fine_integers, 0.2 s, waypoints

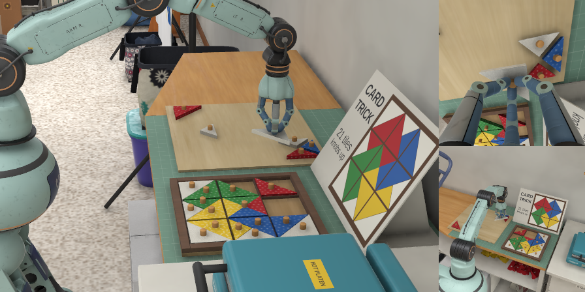R 653 56 84, 0 0 -100, 75 -66 0, 8, tips 0 -10 146, 11 7 146, -10 6 146. Base. Camera 249 -1655 842, 14 90 -42, 99 -14 2
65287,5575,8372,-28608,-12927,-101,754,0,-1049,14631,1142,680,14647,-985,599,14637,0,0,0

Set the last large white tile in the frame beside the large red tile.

64531,-1027,8471,-28526,-13168,83,0,0,281,13896,-660,-392,13501,806,-413,13440,0,1,0
